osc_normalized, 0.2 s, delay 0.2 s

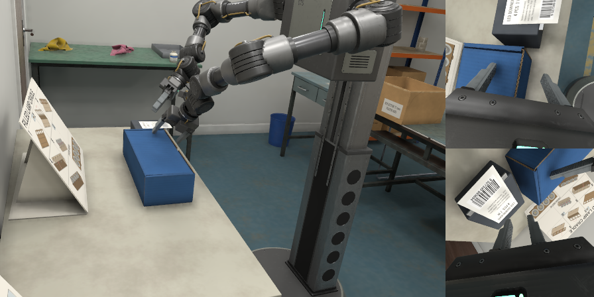R 546 -287 145, 67 34 -66, 13 82 56, 30. L 535 -144 90, 35 -51 -79, -91 2 -41, 89. Base. Camera 922 1206 633, -38 -84 -38, -92 37 11

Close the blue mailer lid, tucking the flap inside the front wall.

[-0.178, -0.058, -0.007, 0.321, 0.047, -0.205, 0.45, -0.034, -0.001, 0.144, 0.000, 0.000, 0.000, -0.60, 0.000, 0.000, 0.000]
